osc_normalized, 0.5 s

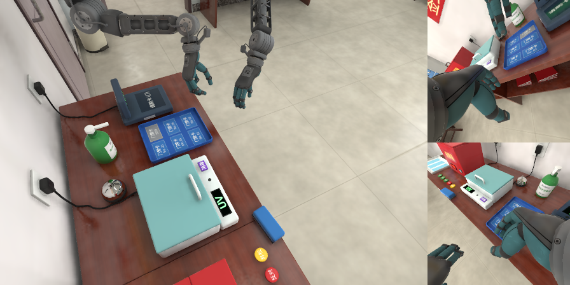R 420 104 178, 31 49 -82, 42 -84 -34, 32, tips 15 23 124, 23 70 126, 6 70 126, -10 40 66. L 477 247 106, 22 4 -98, -45 89 -7, 66, tips 15 -6 125, 21 -87 126, 4 -87 125, -12 -88 122. Base. Camera 1080 -174 809, -53 25 -81, 42 91 1

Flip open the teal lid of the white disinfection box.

[0.000, 0.000, 0.000, 0.000, 0.000, 0.000, 0.33, 0.000, 0.000, 0.000, 0.000, 0.000, 0.000, 0.000, 0.000, 0.000, 0.000, 0.000, 0.000, 0.000, 0.000, 0.000, 0.000, 0.000, 0.000, -0.38, 0.000, 0.000, 0.000, 0.000, 0.000, 0.000, 0.000, 0.000, 0.000, 0.000, 0.000, 0.000, 0.541, 0.004, -0.199]
